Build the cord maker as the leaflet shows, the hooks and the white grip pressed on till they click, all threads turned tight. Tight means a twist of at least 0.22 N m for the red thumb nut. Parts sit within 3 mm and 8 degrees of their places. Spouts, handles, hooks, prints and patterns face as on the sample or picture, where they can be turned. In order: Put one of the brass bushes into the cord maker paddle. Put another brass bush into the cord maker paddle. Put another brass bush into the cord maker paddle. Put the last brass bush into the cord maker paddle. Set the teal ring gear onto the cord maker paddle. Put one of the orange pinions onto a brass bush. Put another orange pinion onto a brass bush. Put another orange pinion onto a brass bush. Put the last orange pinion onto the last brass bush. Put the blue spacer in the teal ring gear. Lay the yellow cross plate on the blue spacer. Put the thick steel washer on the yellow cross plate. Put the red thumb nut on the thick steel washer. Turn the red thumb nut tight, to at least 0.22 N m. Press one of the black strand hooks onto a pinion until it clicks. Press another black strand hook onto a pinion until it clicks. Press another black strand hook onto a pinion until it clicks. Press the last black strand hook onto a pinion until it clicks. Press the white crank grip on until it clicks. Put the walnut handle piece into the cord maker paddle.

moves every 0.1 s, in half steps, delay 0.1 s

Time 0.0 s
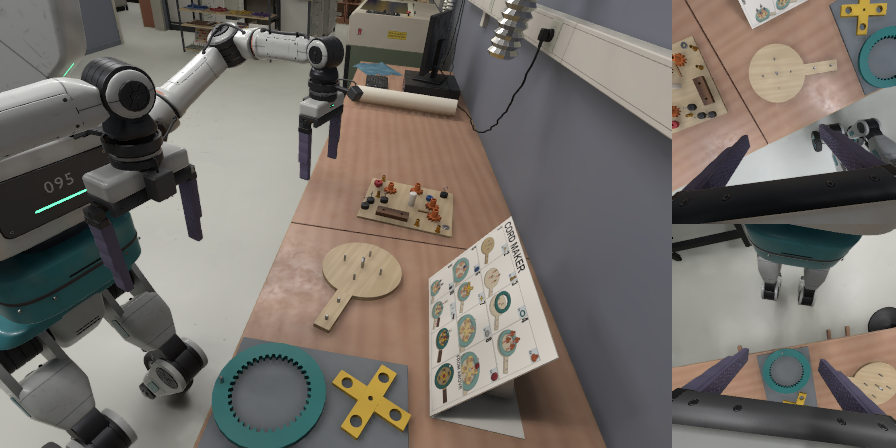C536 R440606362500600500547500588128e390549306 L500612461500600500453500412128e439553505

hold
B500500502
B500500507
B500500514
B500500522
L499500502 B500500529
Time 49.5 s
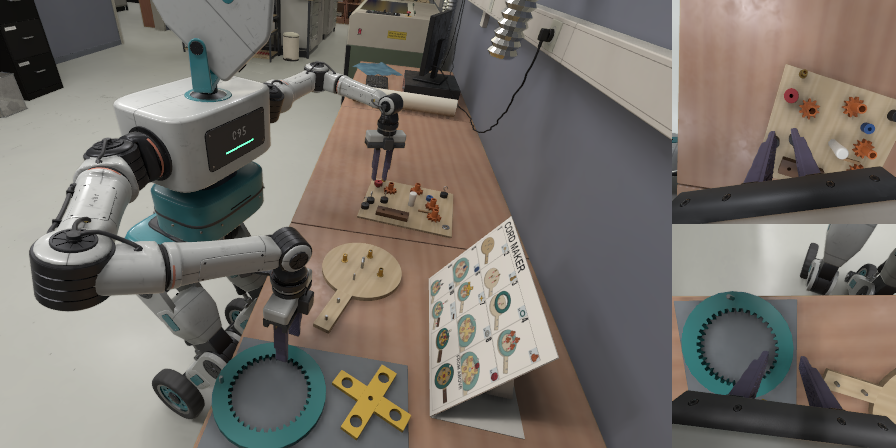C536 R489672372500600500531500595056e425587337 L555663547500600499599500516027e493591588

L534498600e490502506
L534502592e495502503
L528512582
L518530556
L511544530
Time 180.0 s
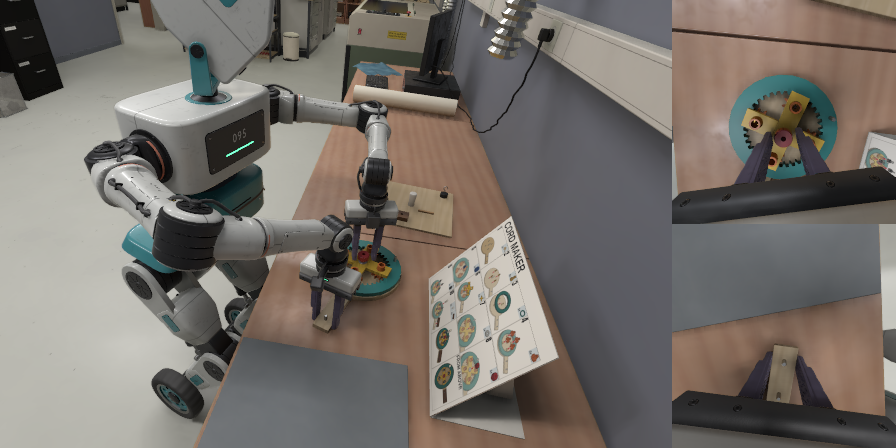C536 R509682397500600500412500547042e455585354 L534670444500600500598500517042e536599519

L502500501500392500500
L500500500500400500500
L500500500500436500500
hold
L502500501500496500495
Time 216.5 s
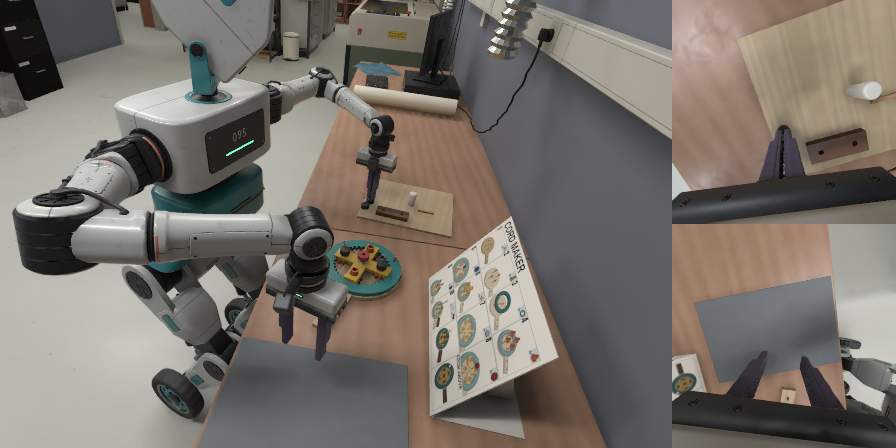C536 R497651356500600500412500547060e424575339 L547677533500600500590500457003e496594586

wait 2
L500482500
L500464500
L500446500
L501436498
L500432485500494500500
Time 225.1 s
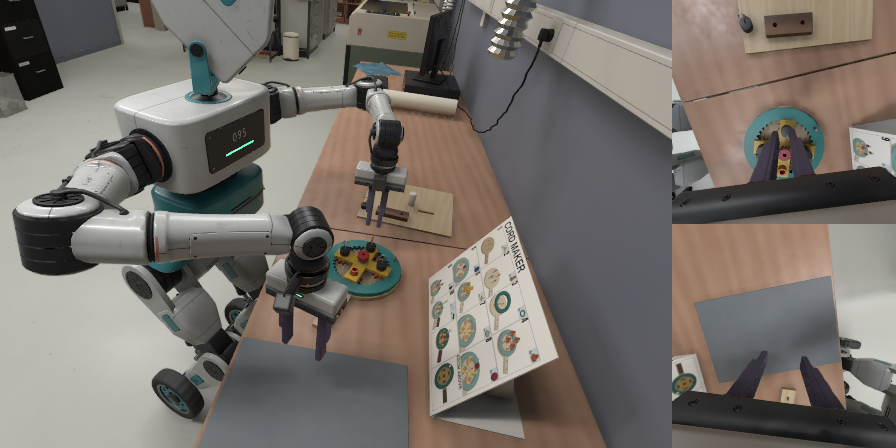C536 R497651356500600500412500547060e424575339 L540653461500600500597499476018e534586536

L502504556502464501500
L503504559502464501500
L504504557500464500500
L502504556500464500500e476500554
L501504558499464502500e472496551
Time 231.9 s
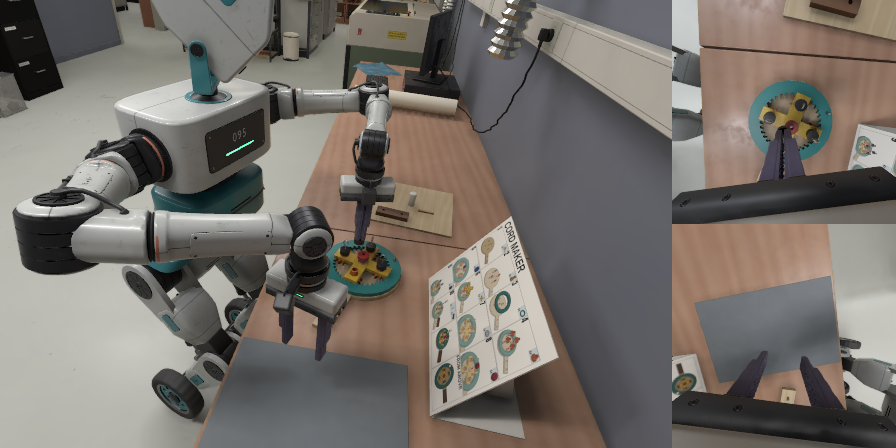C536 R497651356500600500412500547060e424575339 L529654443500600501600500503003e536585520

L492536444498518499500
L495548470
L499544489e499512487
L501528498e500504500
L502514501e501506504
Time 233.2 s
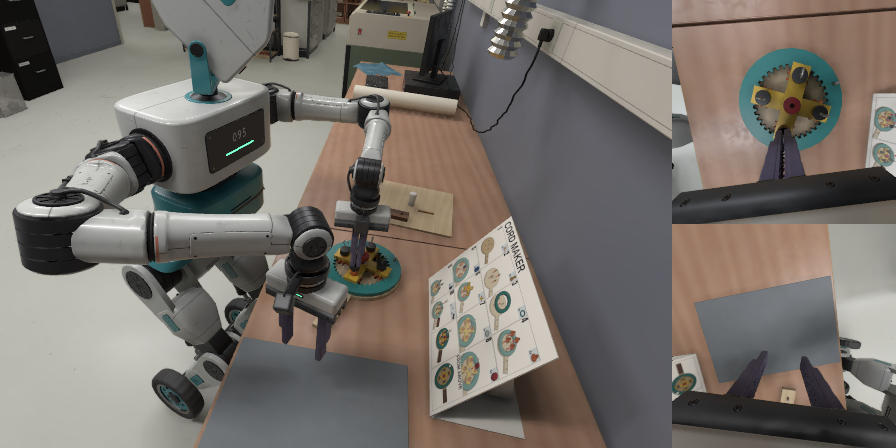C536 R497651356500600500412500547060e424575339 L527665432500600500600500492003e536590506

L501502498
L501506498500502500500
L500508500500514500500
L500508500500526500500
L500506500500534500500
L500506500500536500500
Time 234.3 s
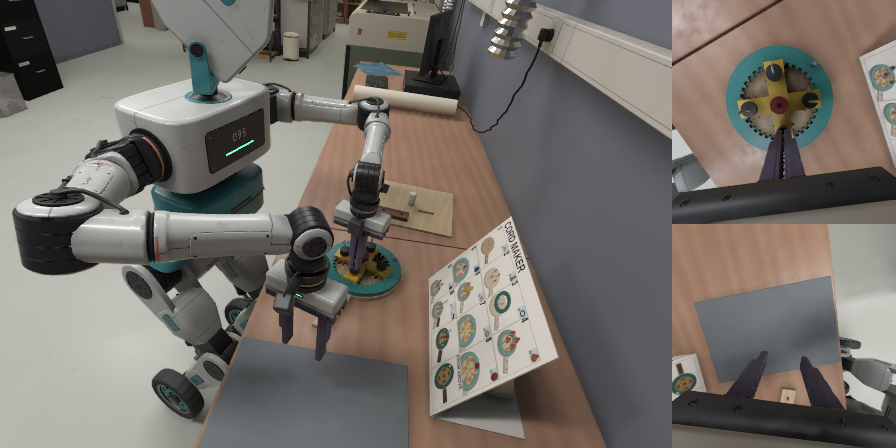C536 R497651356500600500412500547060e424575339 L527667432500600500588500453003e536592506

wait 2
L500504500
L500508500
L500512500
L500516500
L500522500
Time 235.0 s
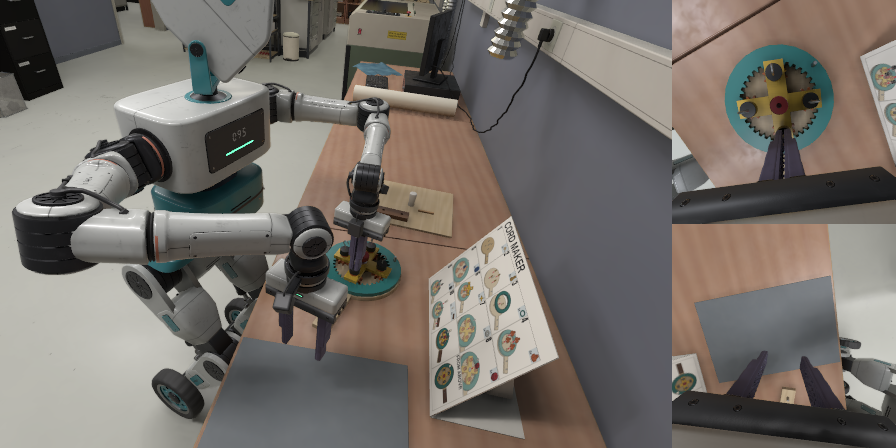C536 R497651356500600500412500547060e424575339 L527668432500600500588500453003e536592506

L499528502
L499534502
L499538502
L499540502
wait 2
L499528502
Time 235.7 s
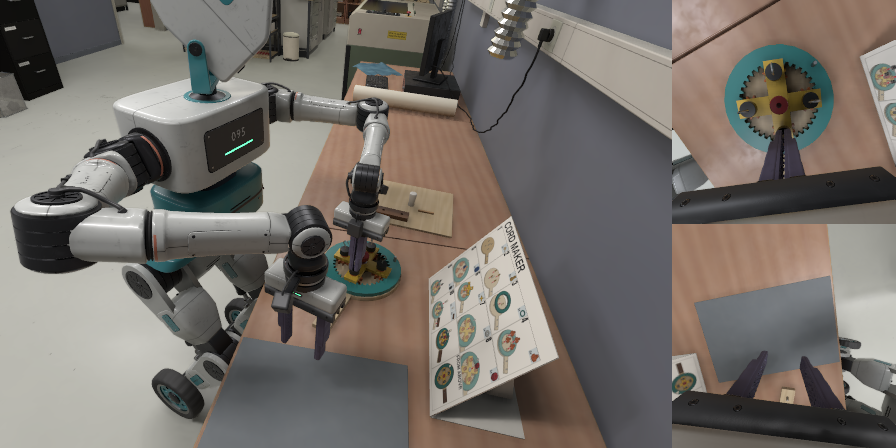C536 R497650356500600500412500547060e424575339 L527668432501600500588499453003e536593506

L499516502
L499508502
L499500502
L499496502
L500492500
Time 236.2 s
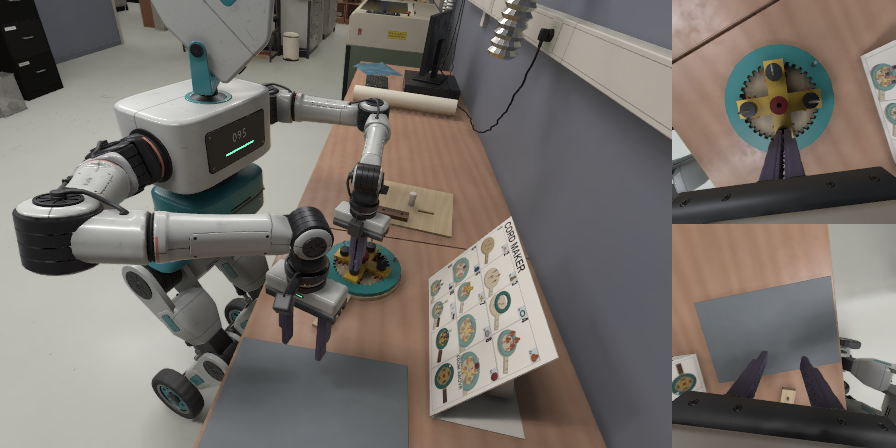C536 R497651356500600500412500547060e424575339 L527668432500600500588500453003e536592506

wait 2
L500500500
L500504500500500500511
hold
L500504500
hold
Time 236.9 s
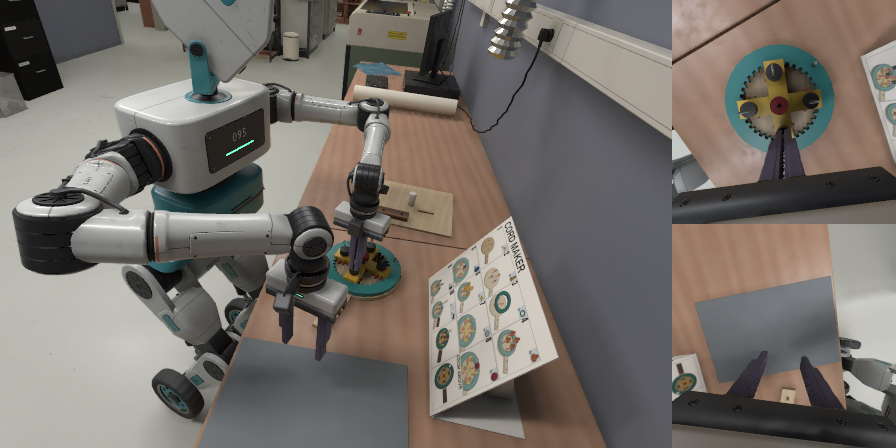C536 R497651356500600500412500547060e424575339 L527668432500600500588500453003e536592506

hold
hold
hold
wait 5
L500492500
L500480500
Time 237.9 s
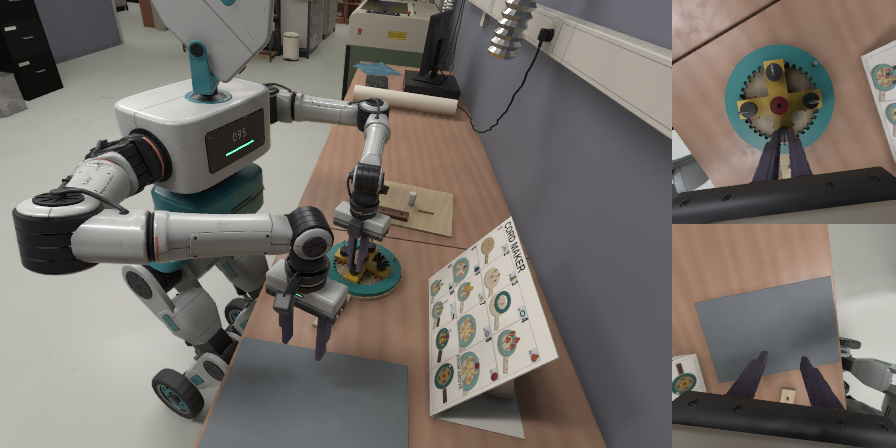C536 R497651356500600500412500547060e424575339 L527668432500600500588500453014e536592506

L500462500
L501450502500500500528
L506442510500496500500
L514444524500494500500
L527464548500492500500
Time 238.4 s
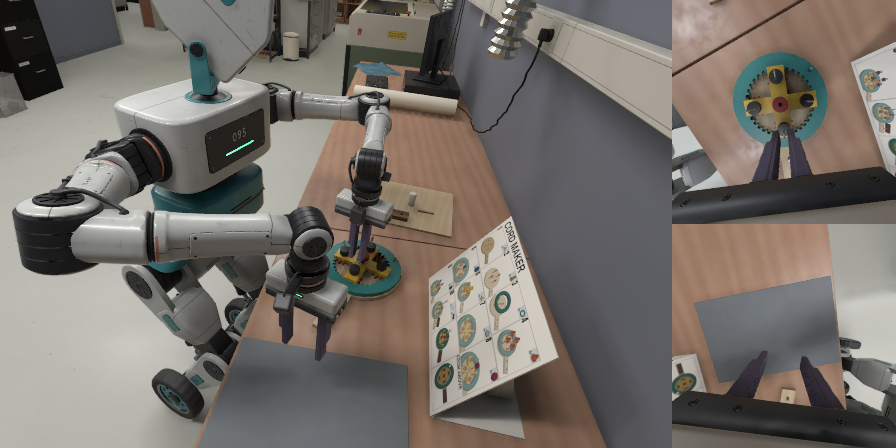C536 R497651356500600500412500547060e424575339 L528658433500600500589500454014e536587508

L541486571502490501500
L549496583500490500500e499494582
L551500590500490500500
L550502592502490501500
L551504590502490501500
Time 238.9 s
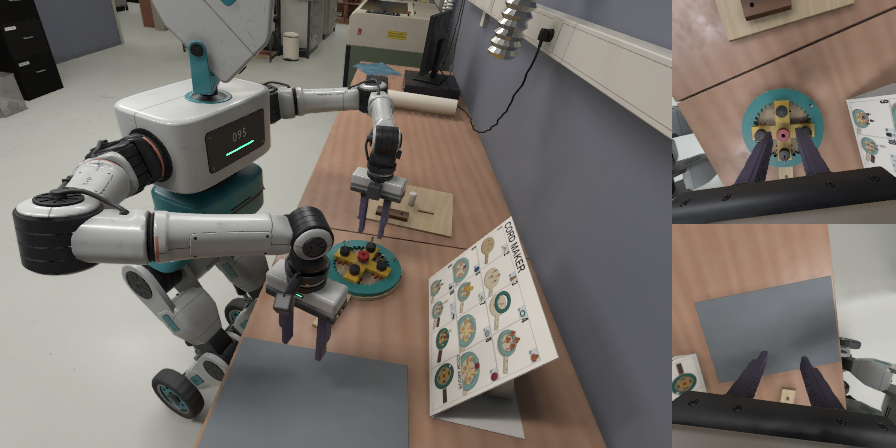C536 R497651356500600500412500547060e424575339 L538653452500600499592499462042e535585527

L551504590500492500500
L551502590500492500500
L553502590502490501500
L553502590502490501500
L553502590502490501500
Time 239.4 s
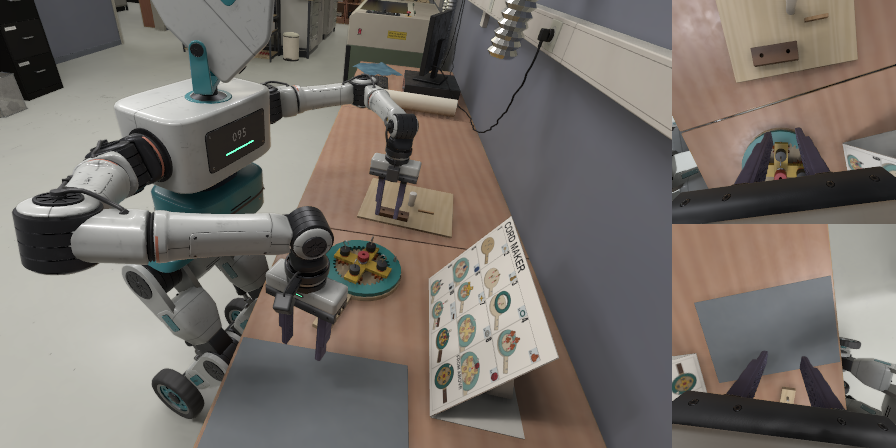C536 R497651356500600500412500547060e424575339 L552653476500600499595500470042e530588548

L551502590501490498500e472500551
L551502590501490498500e471496548
L553502590500490500500
L553502590502490501500
L551502590502490499500
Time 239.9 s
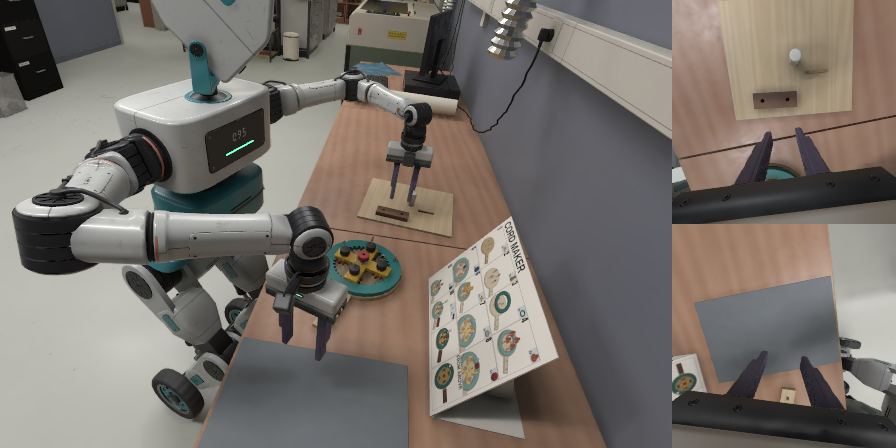C536 R497651356500600500412500547060e424575339 L566654501500600499598500479042e522588562

L551502590501492498500
L551504590500492500500
L549508583502490501500
L543516573502490499500
L528532551
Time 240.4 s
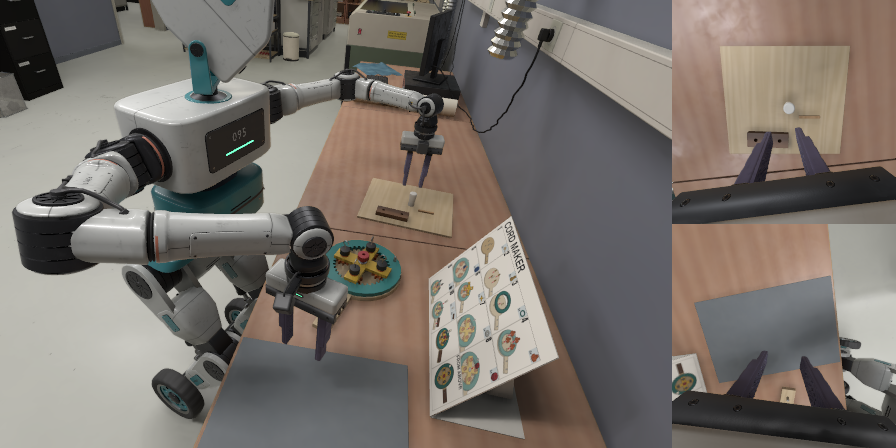C536 R497651356500600500412500547060e424575339 L579655523499600499599500486042e519590567

L516544527
L506540510
L502528501
L500516500
L501508498
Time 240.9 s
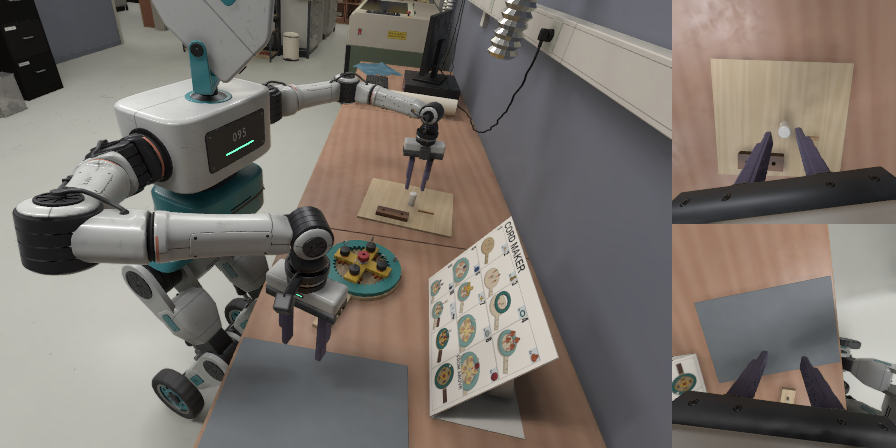C536 R497651356500600500412500547060e424575339 L584664532500600500599500490042e518593568

hold
hold
L500500500
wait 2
L500508500
L500518500
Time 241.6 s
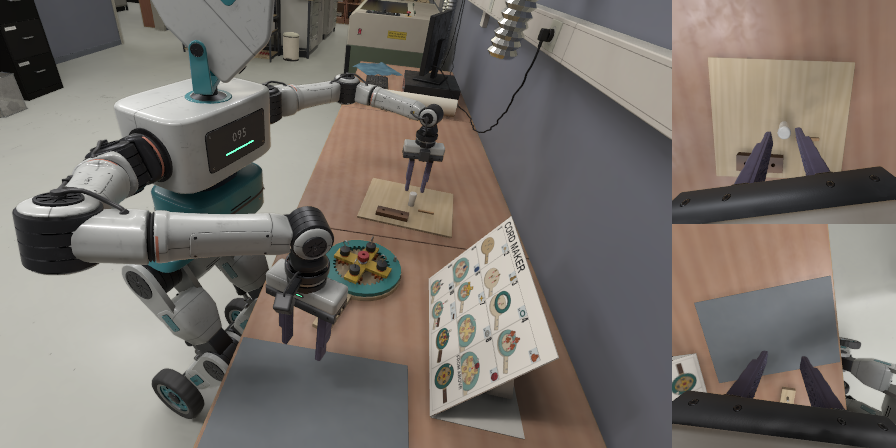C536 R497651356500600500412500547060e424575339 L584665532500600500599500490042e518593568

L500528500
L502534501
L500534500
L500530500
L500520500
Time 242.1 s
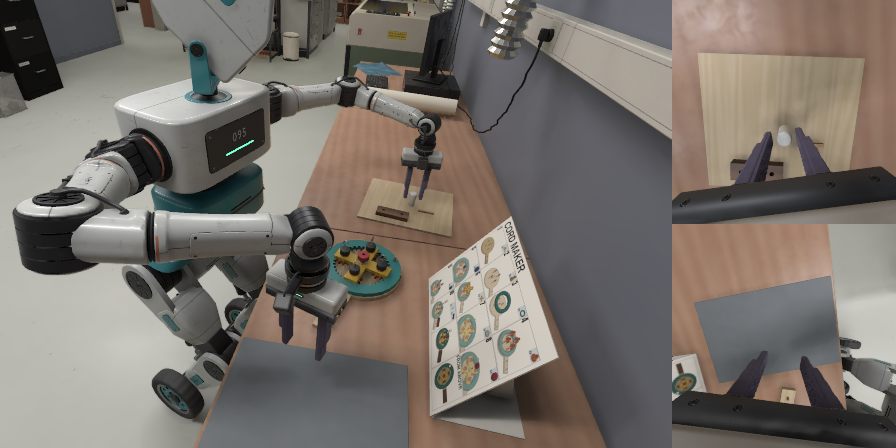C536 R497651356500600500412500547060e424575339 L584673532500600500599500490042e519595567

L502510501
L500504500
hold
L500500500
L500500500500500500460
L500500500500500500460
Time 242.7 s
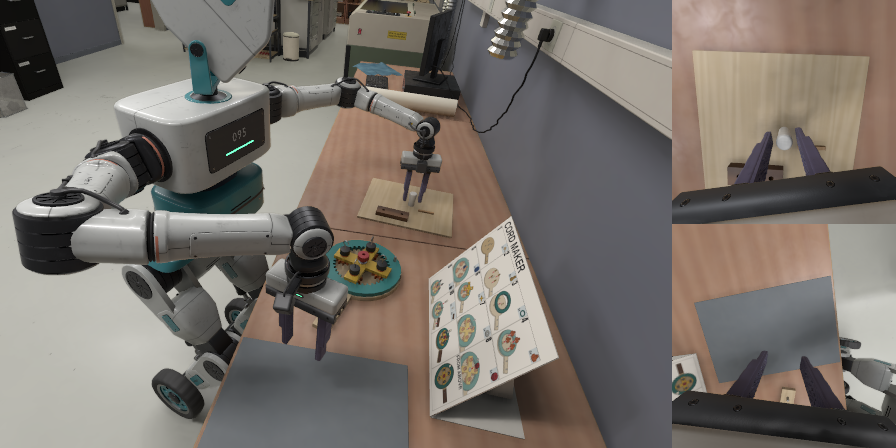C536 R497651356500600500412500547060e424575339 L584676532500600500599500490042e519596567

L500500500500500500460
L500500500500500500462
hold
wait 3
L500490500
L501476498
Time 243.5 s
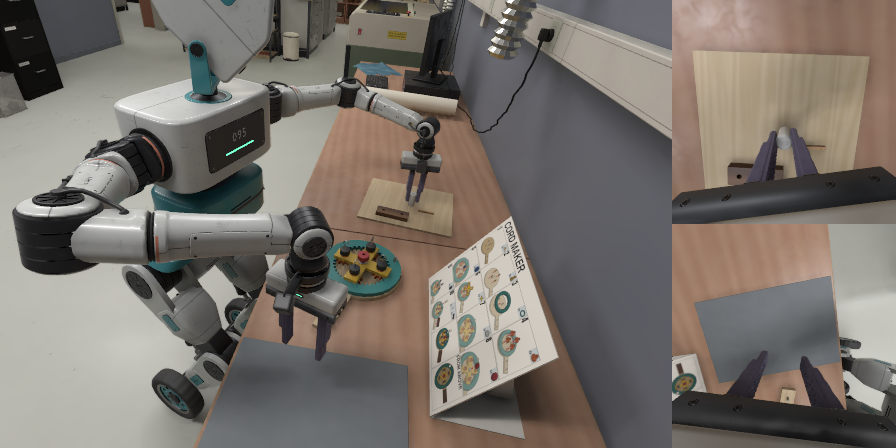C536 R497651356500600500412500547060e424575339 L584676532500600500599500490024e519596567

Re498500499 L496454491e499482502
L492440475
L483448446
L474466419
L468480403
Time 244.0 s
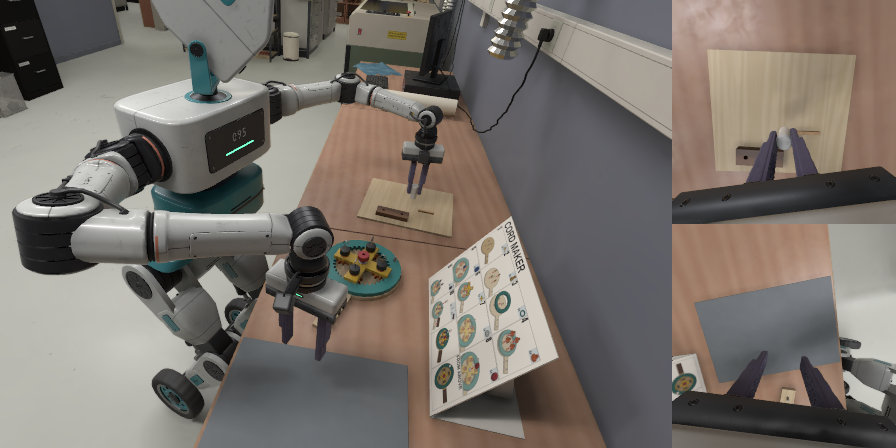C536 R497651356500600500412500547060e424575339 L583665528501600500599499490024e519592567

L465486398
L466490394
L466490394e529488452
L466490394
L466488394
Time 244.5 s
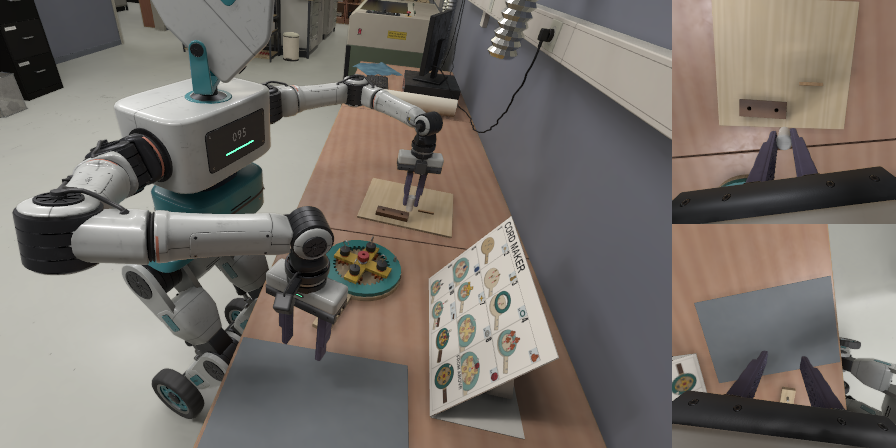C536 R497651356500600500412500547060e424575339 L573660498500600501599500490024e526590557

L463490395
L465490396
L466490394
L466492394
L468496401e514488423
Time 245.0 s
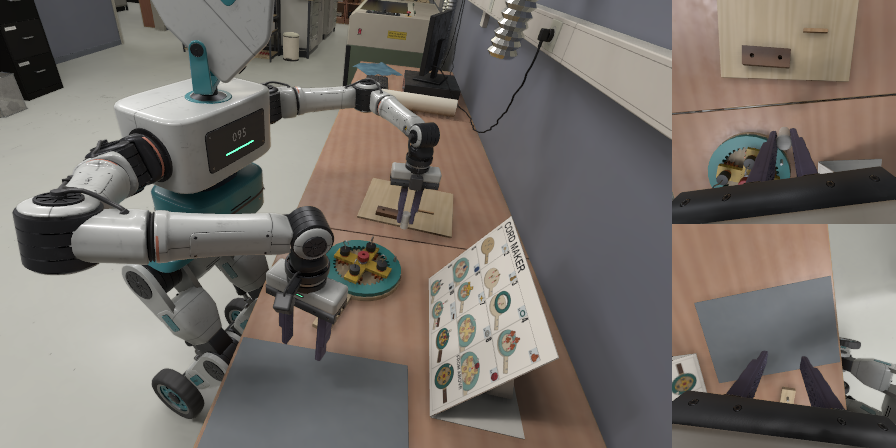C536 R497651356500600500412500547060e424575339 L564657470500600501599500490024e534589538

L471502412
L481522439
L488542466
L497542487
L501528496
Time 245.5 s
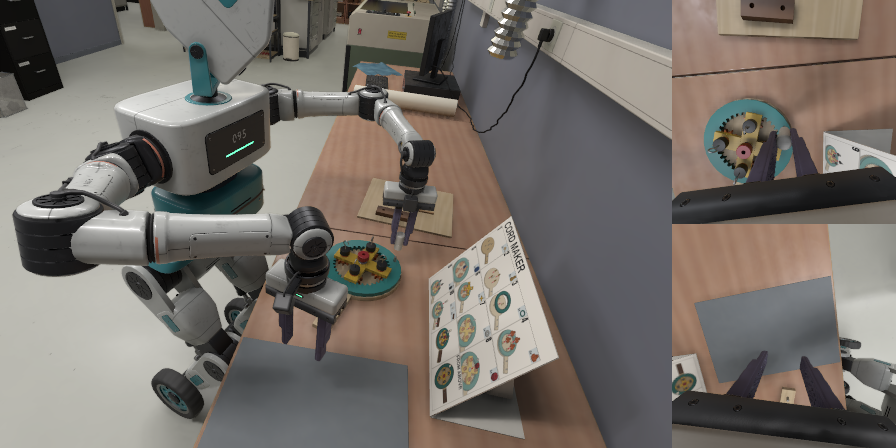C536 R497651356500600500412500547060e424575339 L557661450500600501599500490024e536589522

L500516500
L499508502
hold
hold
hold
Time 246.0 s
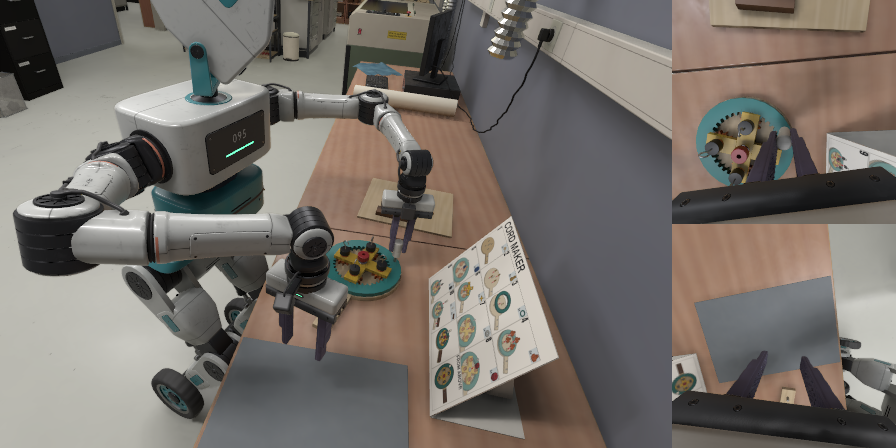C536 R497651356500600500412500547060e424575339 L557666450500600500599500490024e536591521

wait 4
L500504500
L498506499
L498508499
L500508500
L500508500
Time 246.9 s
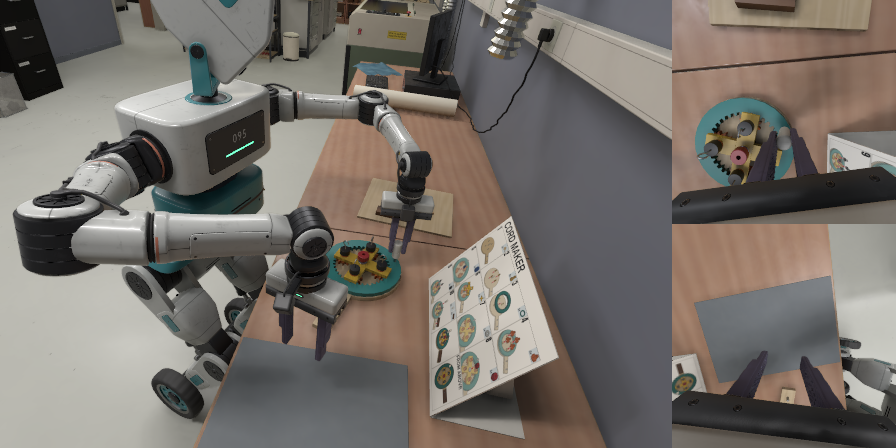C536 R497651356500600500412500547060e424575339 L557667450500600500599500490024e536592521

L500508500
hold
hold
hold
L500508500
L500514500
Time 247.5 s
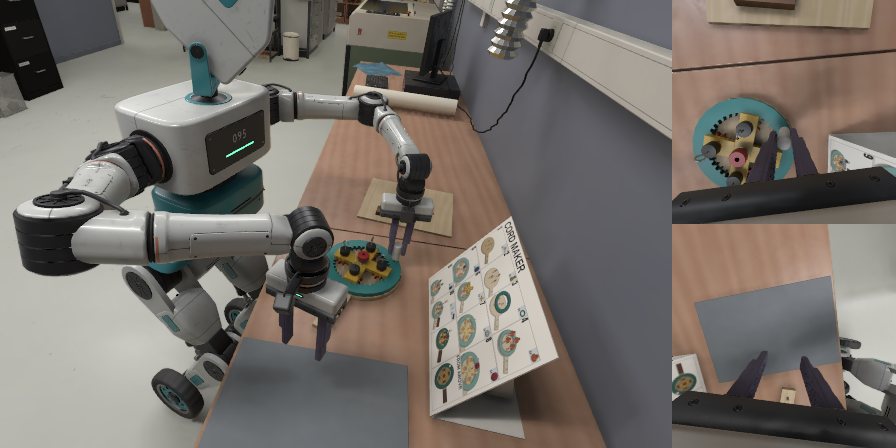C536 R497651356500600500412500547060e424575339 L557668450500600500599500490024e536592521

L498516499
L498512499
L500512500
L500518500
L500524500
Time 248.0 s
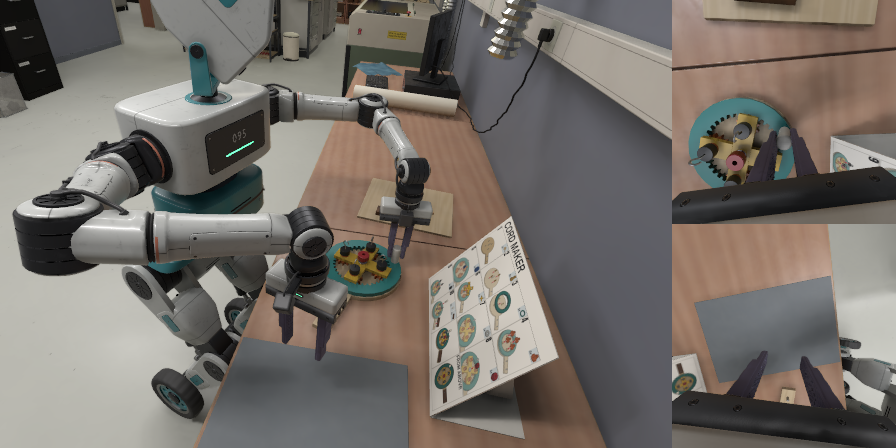C536 R497650356500600500412500547060e424575339 L557671450500600500599500490024e536594521

L500532500
L499536502
L498540501
hold
L498540501
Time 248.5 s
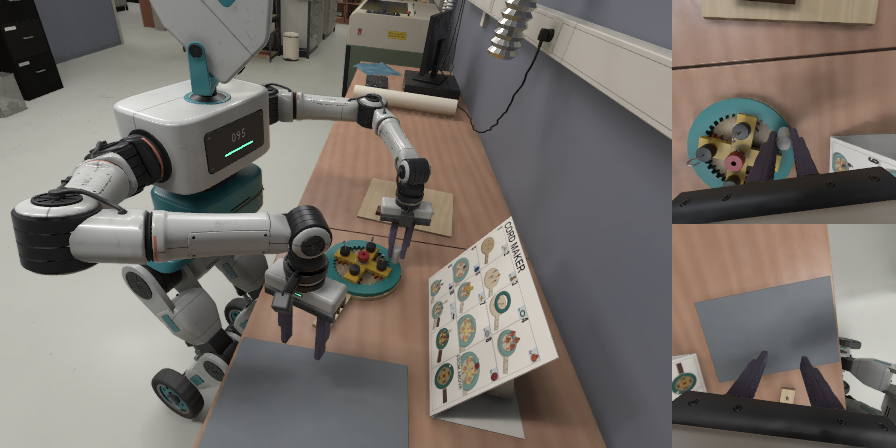C536 R497650356500600500412500547060e424575339 L557671449500600500599500490024e536594521

hold
hold
L496528501
L496518501
L496510501
L496504501501500502512
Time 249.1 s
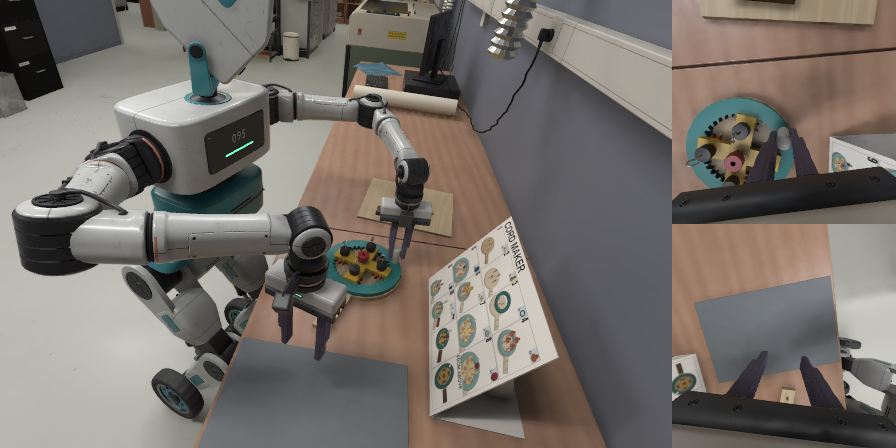C536 R497651356500600500412500547060e424575339 L558671449501600500600499490024e536594521

L498502501
L498502501
hold
hold
hold
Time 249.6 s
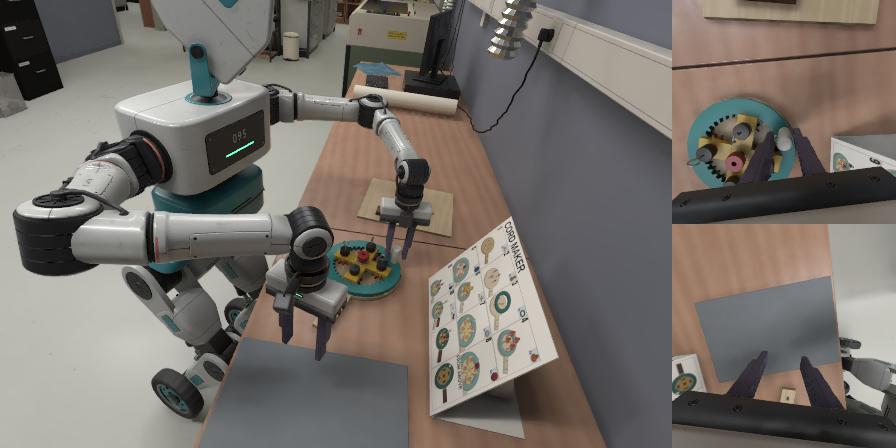C536 R497650356500600500412500547060e424575339 L557672450500600500600500490036e536594521

L500490500
L500478500
L500462500
L499450502500498500520
L500448508500484500500
L502452515500470500500
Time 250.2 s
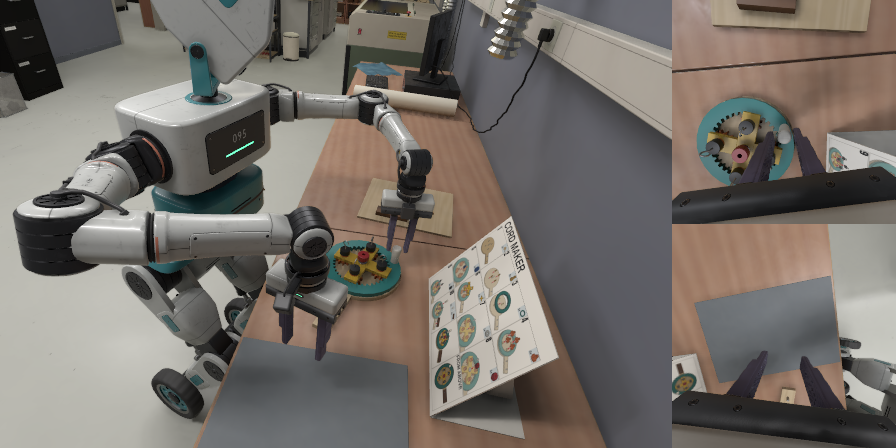C536 R497651356500600500412500547060e424575339 L557666450500600500600500490036e536591522

L503466530500464500500
L505480545500464500500
L508494558500464500500
L510502565500464500500
L509506568500464500500
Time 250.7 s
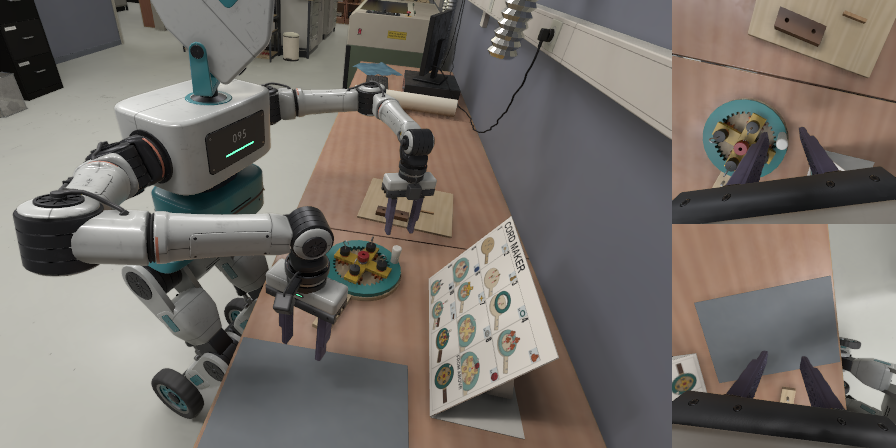C536 R497651356500600500412500547060e424575339 L558656459501600500598500522056e535588531

L507506568499462502500e485498558
L507506568499462502500
L507506568502464501500
L507508568502464501500
L507506568500464500500
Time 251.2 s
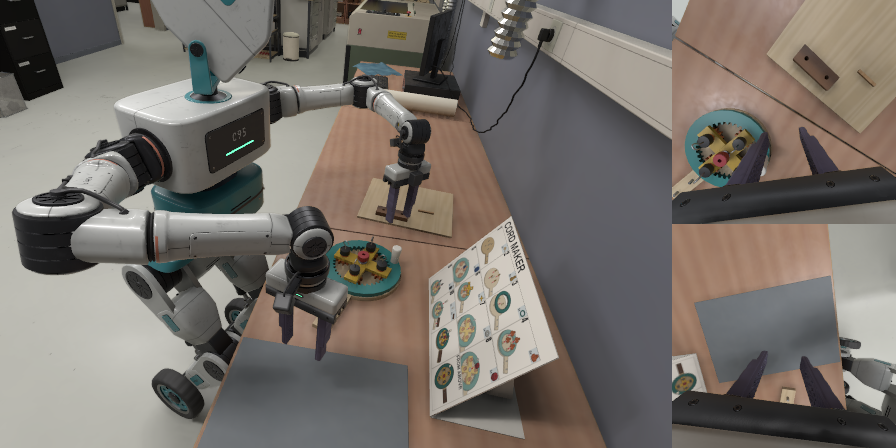C536 R497651356500600500412500547060e424575339 L560658478500600500584500554056e531588547

L509504568500464500500
L509504568502464501500
L507506568502464501500
L507506568500462500500
L508508564500462500500
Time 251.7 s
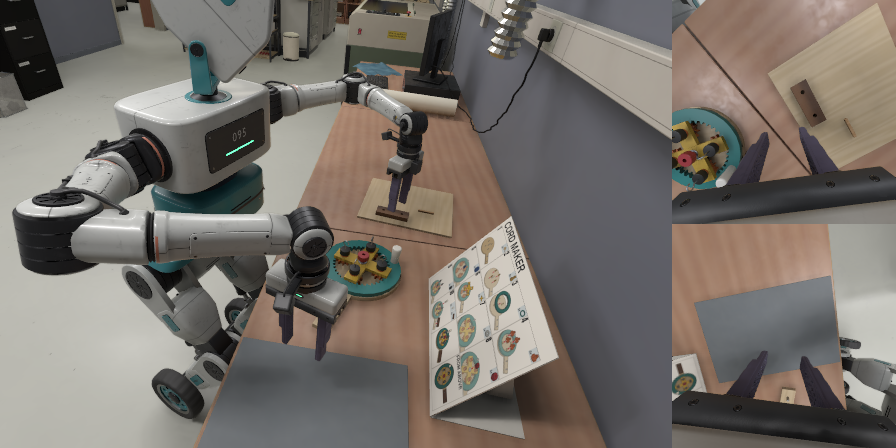C536 R497651356500600500412500547060e424575339 L562659496500600500561500580056e523590561

L507512560500464500500
L507522551502470501500
L505534543502476501500
L505548530500486500500
L502556517500494500500
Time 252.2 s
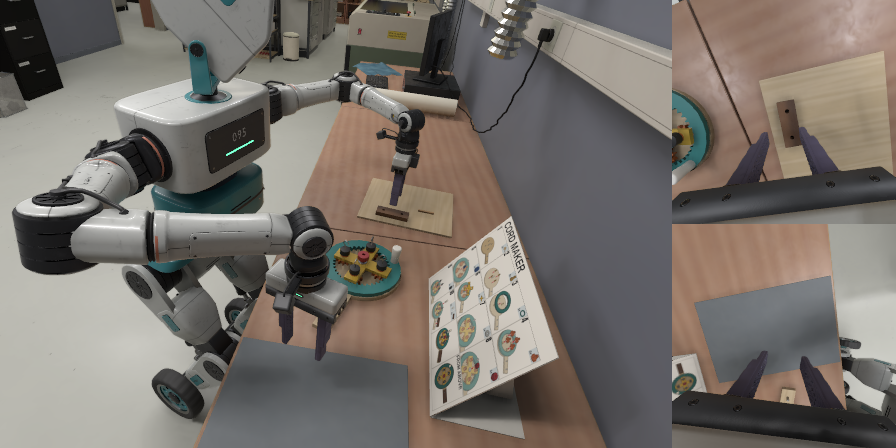C536 R497651356500600500412500547060e424575339 L564664511500600500533500594056e517592570

L500546508
L501530502
L500516500
hold
L501502498
